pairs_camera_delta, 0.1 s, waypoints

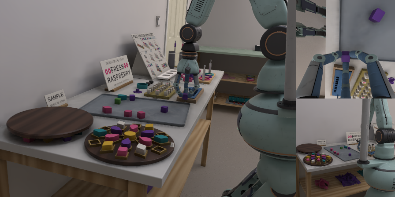R 159 -22 1212, -5 96 27, -78 -21 59, 23, tips 0 -19 147, 17 10 146, -17 10 146. Base. Camera 365, 5 -96 -27

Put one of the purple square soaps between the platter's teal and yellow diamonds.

position x=-19 y=-7 z=-30 rotation rx=-0.4 ry=+1.5 rz=+0.3 grip=-15 thumb thumb_x=+0 thumb_y=+5 thumb_z=-2 index index_x=-7 index_y=-4 index_z=-3 middle middle_x=+7 middle_y=-4 middle_z=-3 | base forward=+0 left=+0 turn_left=+0.0
